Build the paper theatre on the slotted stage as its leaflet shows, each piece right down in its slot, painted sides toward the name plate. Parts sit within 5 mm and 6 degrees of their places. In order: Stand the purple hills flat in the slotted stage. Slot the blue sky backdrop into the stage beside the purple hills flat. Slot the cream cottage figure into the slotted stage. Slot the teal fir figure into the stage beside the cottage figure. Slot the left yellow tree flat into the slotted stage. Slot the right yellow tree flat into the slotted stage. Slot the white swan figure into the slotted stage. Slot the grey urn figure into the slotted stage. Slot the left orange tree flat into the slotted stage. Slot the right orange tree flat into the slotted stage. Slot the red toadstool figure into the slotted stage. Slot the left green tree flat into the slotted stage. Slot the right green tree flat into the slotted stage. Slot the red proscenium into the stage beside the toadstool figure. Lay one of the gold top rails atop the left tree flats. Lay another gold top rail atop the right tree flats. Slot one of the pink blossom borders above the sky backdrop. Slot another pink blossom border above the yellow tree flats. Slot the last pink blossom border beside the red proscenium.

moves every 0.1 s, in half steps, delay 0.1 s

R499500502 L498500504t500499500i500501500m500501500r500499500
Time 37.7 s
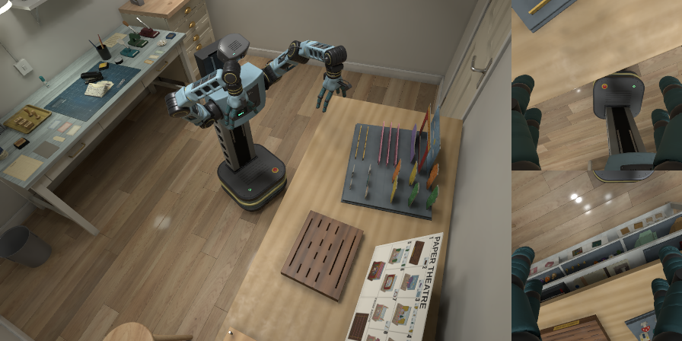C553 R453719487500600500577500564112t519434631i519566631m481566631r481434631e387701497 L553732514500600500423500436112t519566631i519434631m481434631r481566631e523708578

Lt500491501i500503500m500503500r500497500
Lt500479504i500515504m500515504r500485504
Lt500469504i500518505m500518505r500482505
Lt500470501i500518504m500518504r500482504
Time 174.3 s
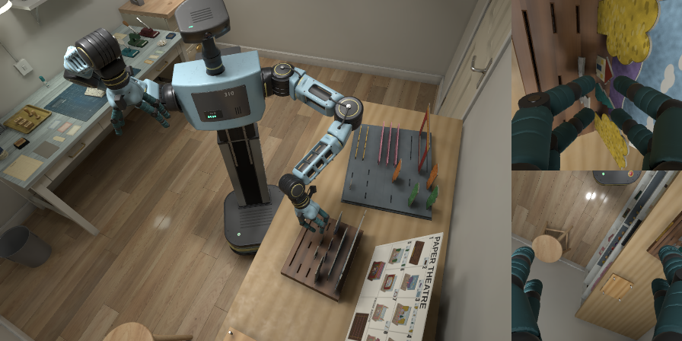C553 R401635399500600500600500508112t519434631i519566631m481566631r481434631e352617445 L521753374537591479580458458016t519523631i519491631m481490631r481523631e552679437

L604464590504494502500
L609466587504492502500
L612470584504492502500
L614474581503492503500
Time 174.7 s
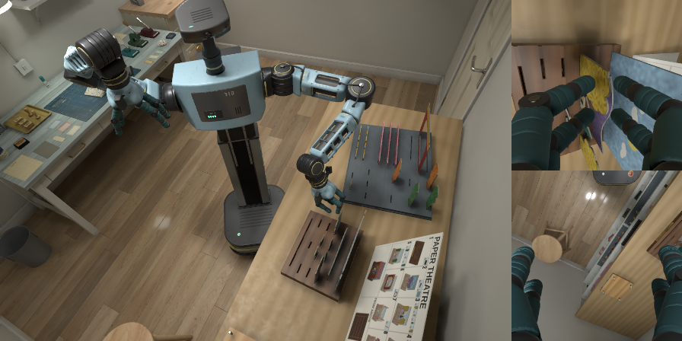C553 R401635399500600500600500508112t519434631i519566631m481566631r481434631e352617445 L538746389537591482582459460016t519523631i519491631m481490631r481523631e564675456

L617478580
L617480578502494501500
L617482578502492501500
L617484578502492501500
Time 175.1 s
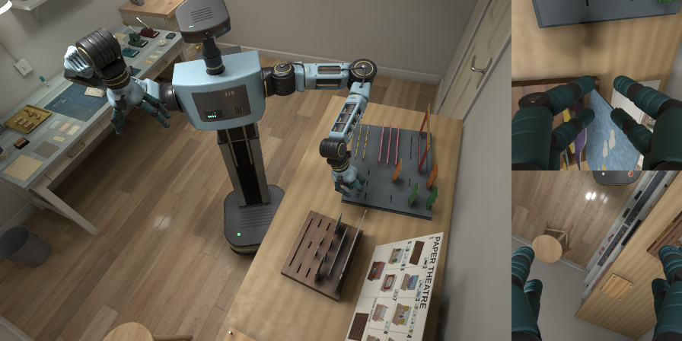C553 R401635399500600500600500508112t519434631i519566631m481566631r481434631e352617445 L557743401535592484584461463016t519523631i519491631m481490631r481523631e569675478

L617486578502492501500e486504604
L617490580502494501500
L615496579502494501500
L614502581500494500500
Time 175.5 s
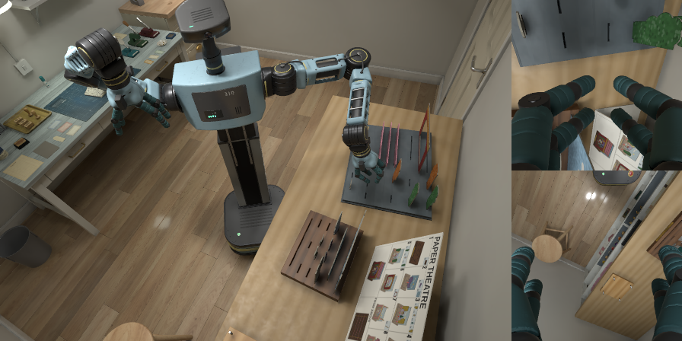C553 R401635399500600500600500508112t519434631i519566631m481566631r481434631e352617445 L577741414535593486586463466016t519523631i519491631m481490631r481523631e567675496

L613508583500494500500
L610516586500494500500e477502557
L599526581e481508542
L587536574500496500500
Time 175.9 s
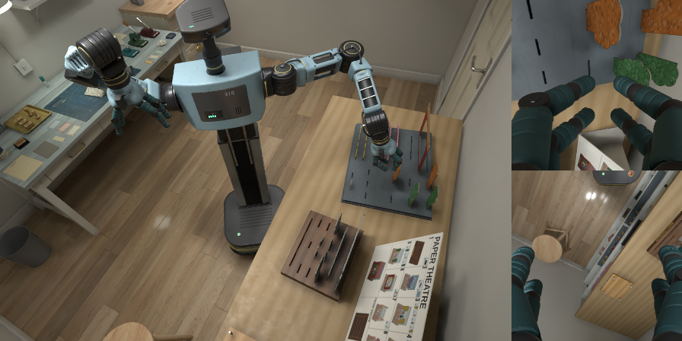C553 R401635399500600500600500508112t519434631i519566631m481566631r481434631e352617445 L595742427534593487588464468016t519523631i519491631m481490631r481523631e563675508

L566544561
L546548547
L525542528501498498500
L509532515
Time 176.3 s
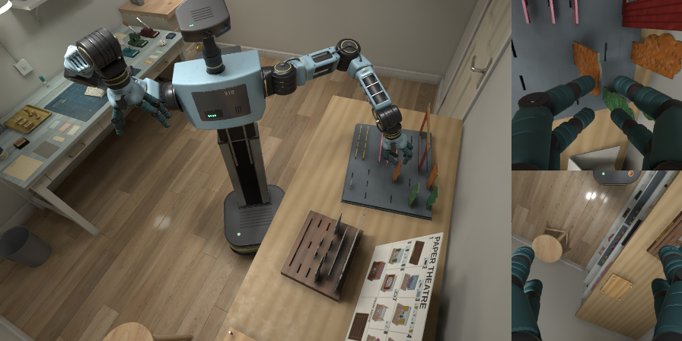C553 R401635399500600500600500508112t519434631i519566631m481566631r481434631e352617445 L608749437533593488588464470016t519523631i519491631m481490631r481523631e561675512

L502518505
hold
L497500501500500500500
hold
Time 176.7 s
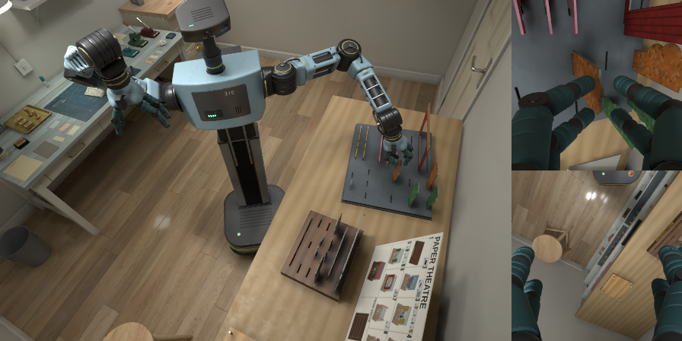C553 R401635399500600500600500508112t519434631i519566631m481566631r481434631e352617445 L610753439534593488588464470016t519523631i519491631m481490631r481523631e562675511

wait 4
L496498500
hold
hold
hold
L502500501
L505502498
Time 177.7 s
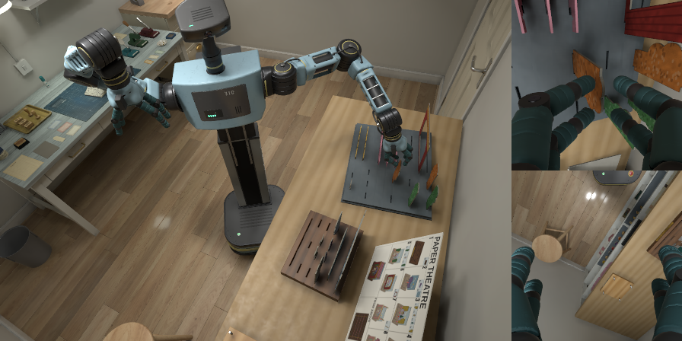C553 R401635399500600500600500508112t519434631i519566631m481566631r481434631e352617445 L609753438534593488588464470016t519523631i519491631m481490631r481523631e562675511

L505508498
L503516499
L499522502
L498526504
